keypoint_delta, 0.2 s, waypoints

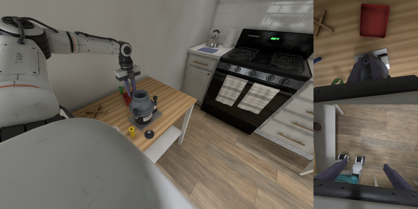R 315 209 -55, 0 100 0, 71 0 -71, 128. L -157 393 541, 0 100 1, 76 0 65, 25. Base. Head 45 42. Camera 564, 0 67 74, 100 0 0

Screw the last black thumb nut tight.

R500500500 L501500500483500476513499525 B500500500
